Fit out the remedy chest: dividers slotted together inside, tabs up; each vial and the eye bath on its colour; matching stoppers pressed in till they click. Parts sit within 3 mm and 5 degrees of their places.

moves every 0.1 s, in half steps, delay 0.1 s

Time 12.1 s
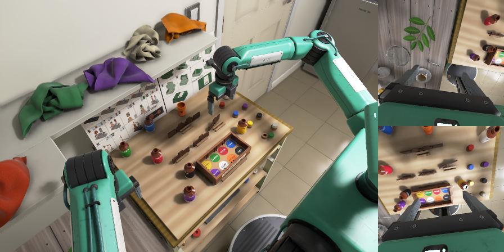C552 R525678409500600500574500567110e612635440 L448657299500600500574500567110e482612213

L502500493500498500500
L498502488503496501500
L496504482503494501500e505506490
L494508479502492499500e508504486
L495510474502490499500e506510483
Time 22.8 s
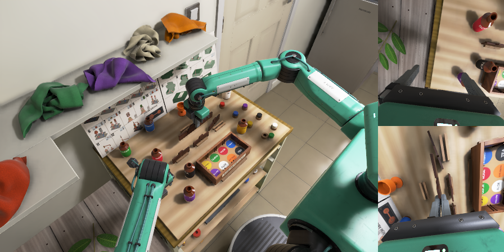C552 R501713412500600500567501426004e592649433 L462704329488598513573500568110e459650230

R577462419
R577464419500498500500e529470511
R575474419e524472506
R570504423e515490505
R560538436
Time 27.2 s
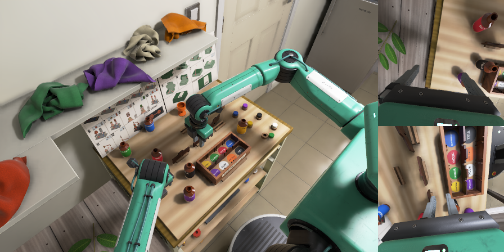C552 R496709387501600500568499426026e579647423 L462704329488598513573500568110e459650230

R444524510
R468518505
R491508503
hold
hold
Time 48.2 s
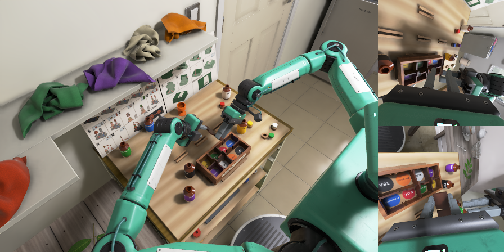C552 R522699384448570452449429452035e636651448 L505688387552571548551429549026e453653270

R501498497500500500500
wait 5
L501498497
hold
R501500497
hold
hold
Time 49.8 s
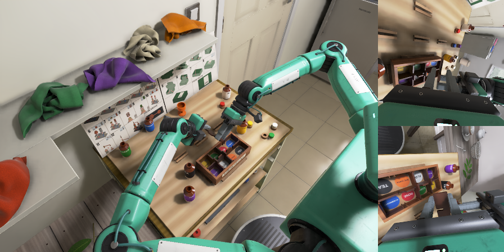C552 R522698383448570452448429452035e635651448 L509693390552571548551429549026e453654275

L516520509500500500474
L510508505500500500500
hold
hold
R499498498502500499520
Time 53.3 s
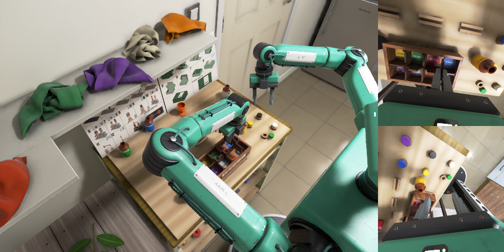C552 R573693425510594467598485487055e658659448 L535715394500600500573500569004e479631326

R540500528518442515500e534492494
R538500529518444515500
R538500529518444515500
R540500528518442515500
R543500531519442517500
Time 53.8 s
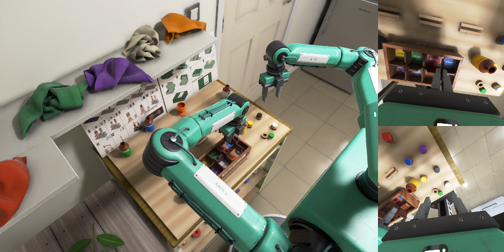C552 R583693433508599488592497538055e669658446 L535715394500600500573500569004e479631326

R547502534516446515500
R547500534510462511500
R541500530506478506500
R523500517
hold
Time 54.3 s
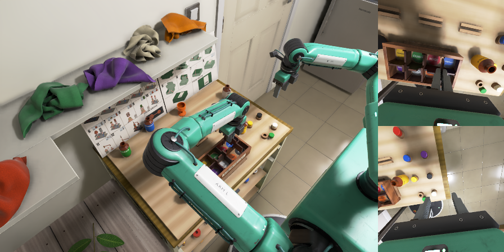C552 R595694442499600500573501568055e686660440 L535715394500600500573500569004e479631326

hold
hold
hold
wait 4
L501502497
L501508497500502500500
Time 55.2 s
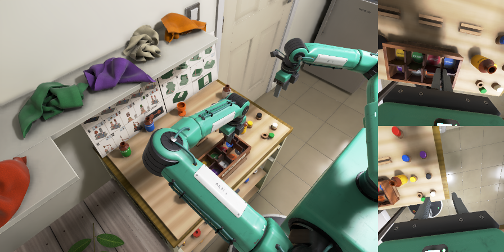C552 R595694442499600500574500568055e686660440 L535715394500600500573500569004e479631326

L501516497
L501524496
L501534496
L501540497
R499498496 L501536497
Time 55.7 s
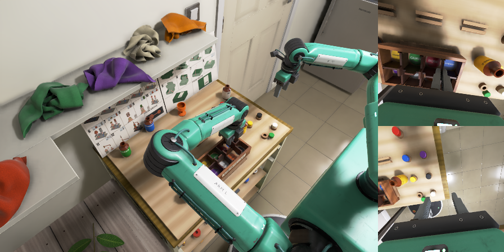C552 R595694442499600500574500568055e686660440 L535722394500600500573500568004e479635327

L501526497
hold
L501504497
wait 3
L501502497502500499522
hold
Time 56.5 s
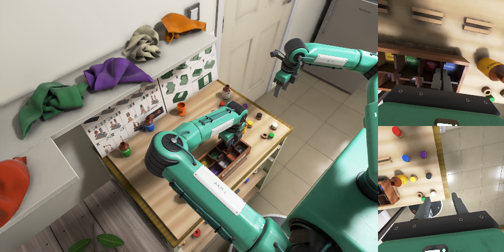C552 R595694442499600500574500568055e686660440 L535725394500600500573500568004e479637328

hold
hold
hold
hold
hold
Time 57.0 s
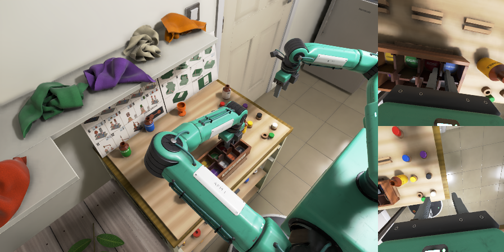C552 R595694442499600500574500568055e686660440 L535726394500600500573500568026e479637328

hold
R484500497500500500505 L499486496500500500500e505490502
R456506501 L499468498498500501500
R425512504503500503500 L497442499
R404516505506500504500 L493420498
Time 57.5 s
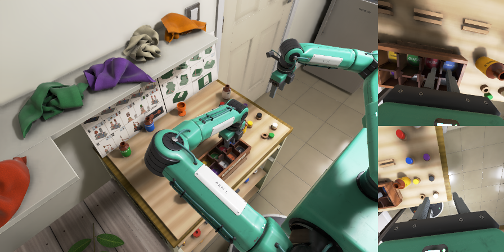C552 R589695443499600500574501568060e682660442 L535721394500600499573500568026e479635328

R395516504508500505500e408502527 L475414494503500501515
R395516504509500507500e408500523 L450420491503500503500
R393514505509500507500 L425442487506500504500
R394516507509500507500 L407474483506500504500e466492442
R392516507510500509500 L396498483504500505500e464502443
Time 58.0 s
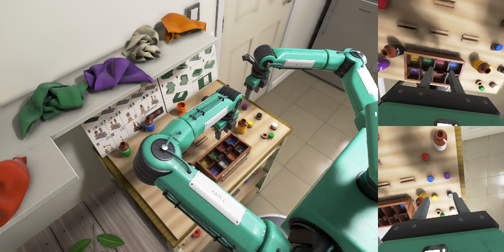C552 R561700445494600507574500568060e658661448 L523703392498600503573500568041e475626317

R394518507510500509500 L394508483504500505500e463512445
R396516506510500509500 L396508485506500504500e466516447
R395516504509500507500 L396508483506498504500
R395516504509500507500 L396508483505498507500
R394516507510500509500 L396510483505500507500
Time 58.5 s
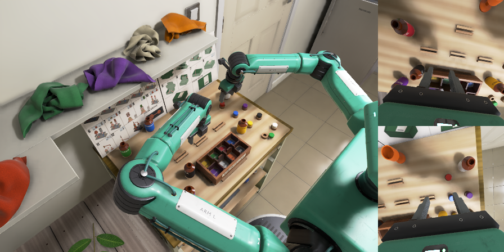C552 R533705447488598514574499567060e634663448 L495705388494600507573499569041e465628302

R395518509508500510500 L396510483506500504500e477520455
R394516507508498510500 L396508483506500504500e480518458
R396516506510498509500 L396510485504500505500e483520466
R396516508509500507500 L401514485504500505500e485524469
R397518510509500507500 L417516488e488524479
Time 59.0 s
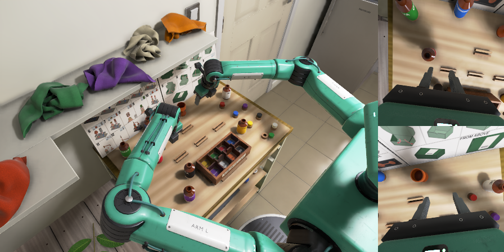C552 R504710449481596521573500568060e610665442 L467708384490599511573499568041e459633289

R399518509509500507500 L443520491e492520490
R415520506506500506500 L470516494501500502500
R442524504 L490506497
R470520505
R491508503
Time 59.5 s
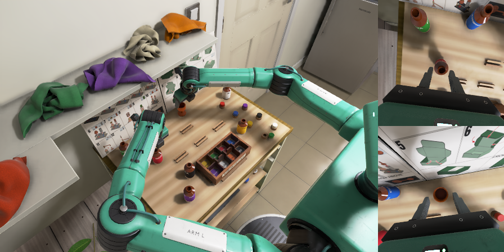C552 R481717451478594525574499568060e588667430 L455712382489599512573500568041e457637285

hold
hold
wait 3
R504498501
R505498502
L504498501
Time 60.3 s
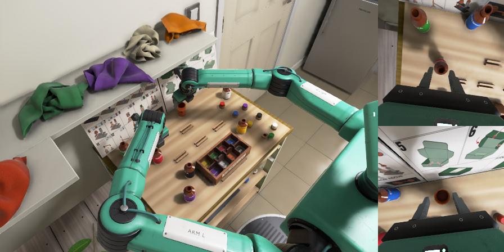C552 R481717451477594526574500568060e587667430 L455712382489599512573500568041e457637285

hold
hold
hold
R504514501
R503530501
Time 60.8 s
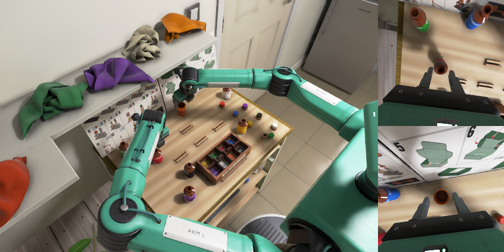C552 R482718451477594526574500568060e588668430 L456712382489599512573500568041e457637285

R503532501
R502522499
R504512499
L502496499
hold
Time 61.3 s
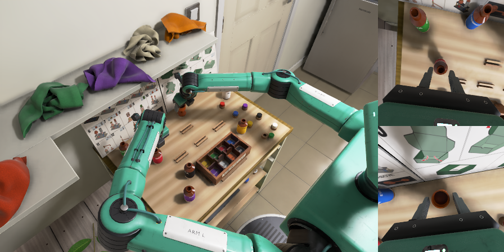C552 R482724451477594526574499568060e588670430 L456712382489599512573500568041e457637285

R502496499501500502477
hold
R504498499500500500500
R504498499
R504494499
R507478495500500500492
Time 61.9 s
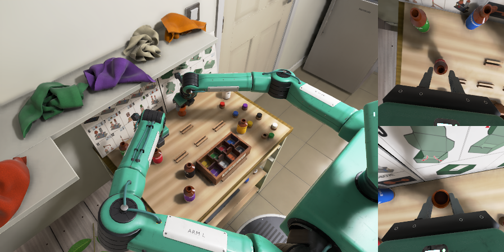C552 R482723451477594526574500568042e588670430 L455712382489599512573500568041e457637285

R512460487
R531454463
R550456439
R562464426
R567470420
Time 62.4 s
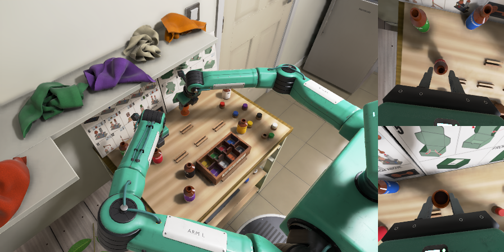C552 R487715444477594526574499568042e594666434 L455712382489599512573500568041e457637285

R566476418
R566476418
R568476418
R568476418
R567476416
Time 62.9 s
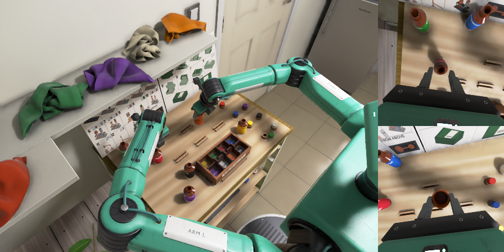C552 R504708423476594526574500568042e605663440 L455712382489599512573500568041e457637285

R565478417
R566478418
R568476418
R568474418e500498500
R565478417
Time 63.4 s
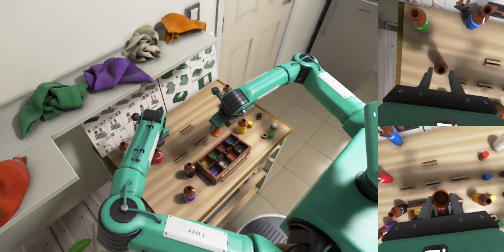C552 R522702402476594526574500568042e609660442 L456712382489599512573500568041e457637285

R565488417
R561500422e490470497
R546520445e492474496
R525530470e495496498
R510524488
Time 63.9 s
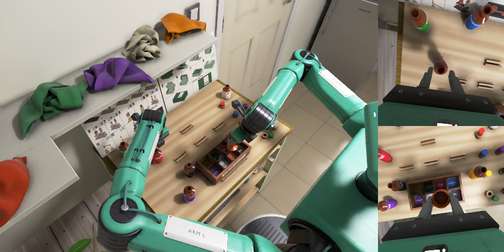C552 R537701382476594526574499568042e607656441 L456712382489599512573500568041e457637285

R503508497
hold
hold
hold
hold
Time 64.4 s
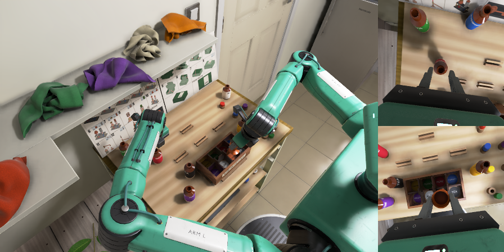C552 R538705381477594526574499568042e606657441 L456712382489599512573500568041e457637285

hold
hold
R503512497
R503526497
R502536499
R502540499
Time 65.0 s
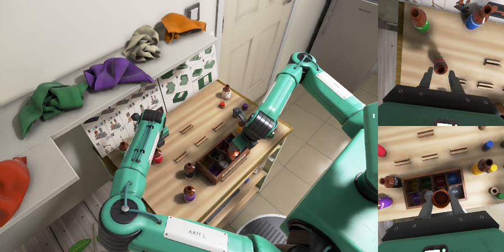C552 R538708381477594526574499568042e606659441 L456712382489599512573500568041e457637285

R502544499
R504544499
R502532499
R502518499
hold
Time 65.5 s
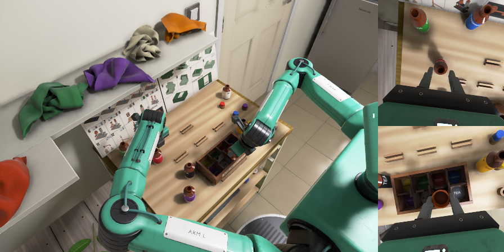C552 R538719381477594526574499568042e606665441 L456712382489599512573500568041e457637285

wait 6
R502500499
hold
hold
L502512499
L502526499
L502528499e498510507
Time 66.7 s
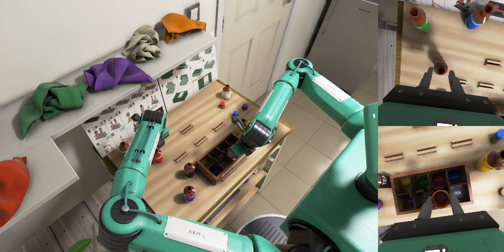C552 R538719381477594526574500568042e606666441 L456714382489599512573500568041e457638285

L502520499e498508507
Le499504504
L504502499
hold
R502500499500500500518 L502498499502500499471
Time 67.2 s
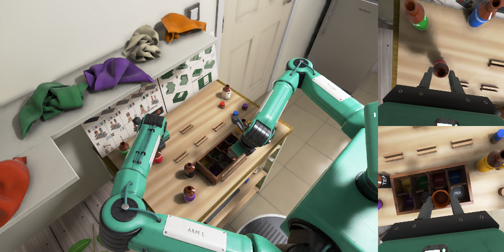C552 R538719381477594526574500568042e606665441 L456718382489599512573500569041e457639286

hold
hold
hold
R502496499 L502494499
R502478499 L506474500
R504456499500500500481 L517452500
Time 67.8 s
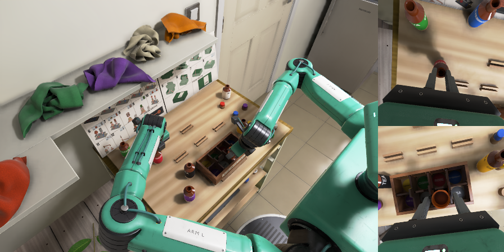C552 R538719381477594526574499568060e606666441 L456717382489599513573499569022e457639286

R512430504499500498500 L548440504
R526416514497500497500 L579440507e515460518
R553430530494500496500 L602450512
R578460544492500495500 L613462512
R590490554491500493500 L615472511
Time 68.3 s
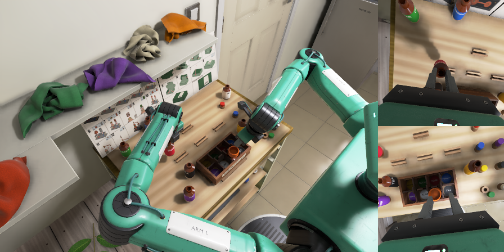C552 R546702385479595523574500568041e613656443 L473704384489599513573499569022e459631288

R593510558493500492500 L613472512e526470548
R595520555493500492500 L613470512500500500500e532466552
R594522553494500494500 L613470512e533470556
R592522554494500494500 L614472509e536474557
R589520551494500494500 L612474510e540474558
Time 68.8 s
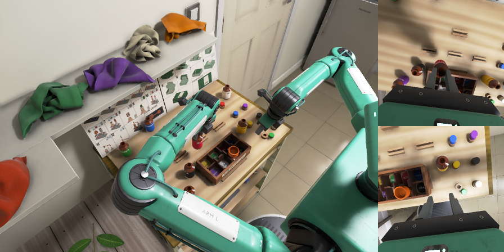C552 R570706400485598516573500568041e647660449 L503697388488599513573500569022e466623299

R570516540496502495500 L612482510e543478561
R548508527 L605494508e543484561
R524504513499500498500 L574516505
L539532501
L512524498
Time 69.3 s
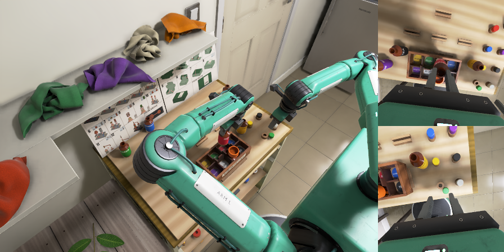C552 R584709409488598513574501568041e672662445 L528697391488599513573500569022e477617314

R497498497502500499500 L503508497
hold
hold
hold
hold
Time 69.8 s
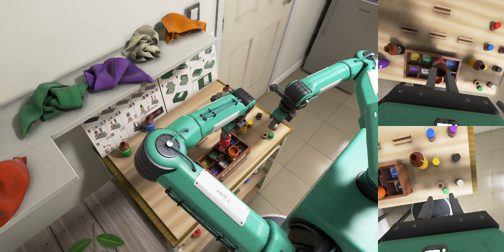C552 R584709409488598513574500568041e672662445 L529699391489599513573500569022e478619316

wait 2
L499496496
R499498496 L496498495
hold
R499496496
hold
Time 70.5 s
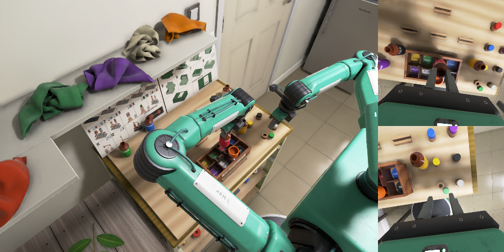C552 R583709409488598513574500568041e671662445 L529699390489599513573499569022e477619316

hold
L501510496
L501522496
L501534497
L499540498502500499500
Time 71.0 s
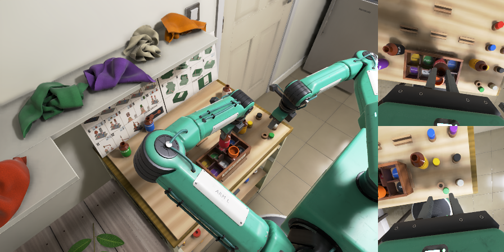C552 R583709408488598513574500568041e671662445 L529702390489599513573500569022e477620316

L501544496e498522513
L501542496e498520513
L501530497e500516511
L499518498
hold
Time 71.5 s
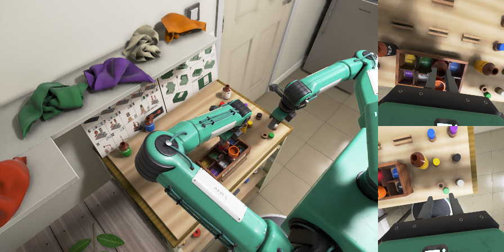C552 R583709409488598513574500568041e671662445 L529713390489598513573499569022e476625319

hold
hold
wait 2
L501500496500500500519
hold
hold
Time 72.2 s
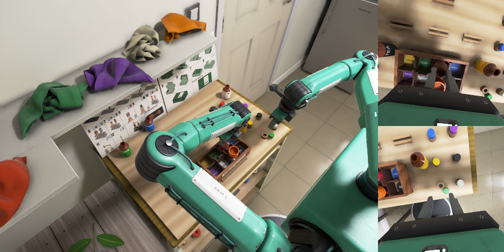C552 R583709409488598513574500568041e671662445 L529714390489598513573499569035e476626320

hold
L499486498
L499468496
R483498489 L487454481
R457498475 L470452453499500498500
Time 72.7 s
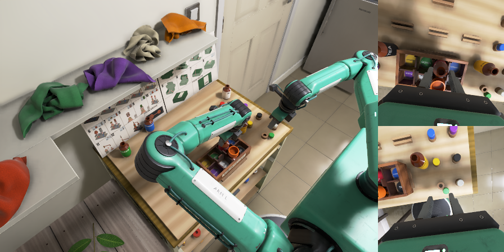C552 R583709409488598513574500568041e671662445 L529711390489598513573499569041e476625319

R429498464 L452464428497500497500e460482421
R411496456 L441484413496500495500e456492409
R406496451 L439498409494500496500
R406496451 L441504409494500496500
R406496451 L441504409495500498500
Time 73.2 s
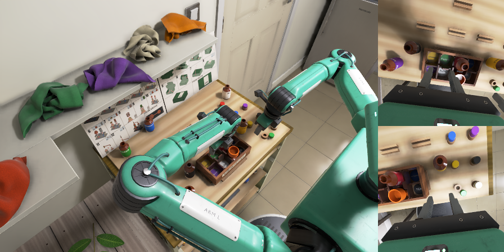C552 R565709400488598513574499568041e645662449 L516704372492599511573499568041e466621297

R404496452 L441504409495500498500e467518393
R406496451 L440504407494500496500e477518389
R406496453 L441504409494500496500
R406496453 L441504409494500496500
R404496454 L442506411494500496500
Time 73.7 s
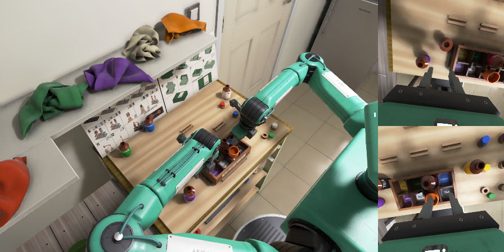C552 R539708387489598513574499568041e613662443 L500706348495600507573499568041e458627267

R406496453 L442506411494498496500
R406496453 L442504411493500498500e508538388
R406496453 L442502411493500498500e517536389
R409496454 L443504412495500498500
R410500456 L451504424
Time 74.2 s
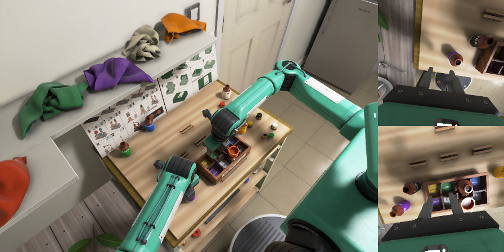C552 R513708375489598514574499568041e587661430 L484707324499600502573499568041e459638235

R410506456 L464502441497500499500
R425514463 L478500463
R451526477
R478524491
R495512498 L503496503
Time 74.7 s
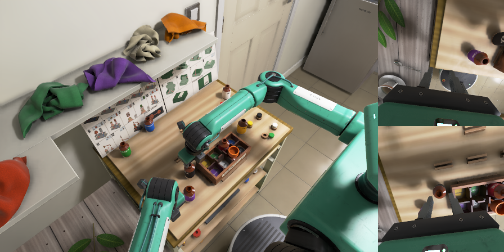C552 R492711364489598514574499568041e571662416 L475709310501600501573499568041e464647219

hold
hold
hold
hold
hold
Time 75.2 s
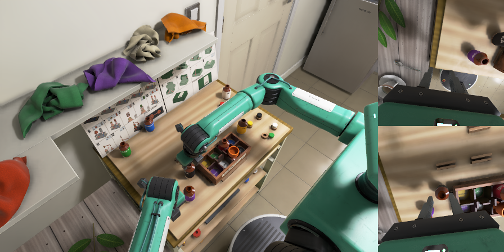C552 R491713364488598513574500568041e570662415 L475709311501600500573499568041e464647219

hold
hold
R505498502 L505498502
hold
R505498502
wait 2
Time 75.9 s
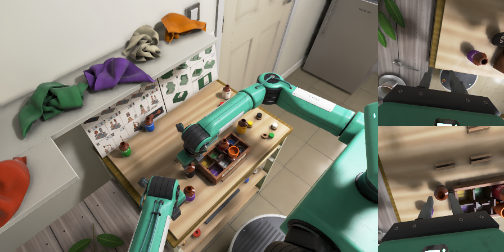C552 R492713364488598513574500568041e571662416 L476709311501600500573499568041e464647219

R503512501
R503526501
R503528501
R503520501
R502510499
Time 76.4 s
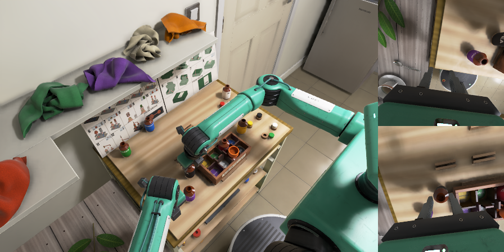C552 R491718365488598513574500568041e571665416 L476709311501600500573499568041e464647219

R502502499
hold
R504498501500500500471
hold
hold
